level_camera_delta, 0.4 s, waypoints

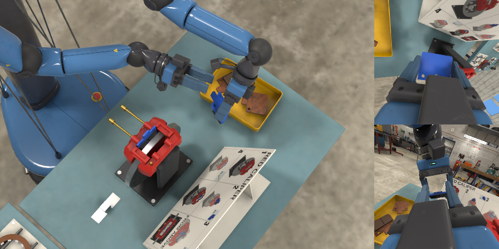R 112 1412 677, 91 -1 -41, -36 -49 -79, 44. L 167 1466 621, -34 86 -38, -35 -49 -80, 78. Base. Camera 1716, 4 93 36, 100 -4 0

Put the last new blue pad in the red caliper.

R518520478500499500500 L500498499500500501490 B500500500
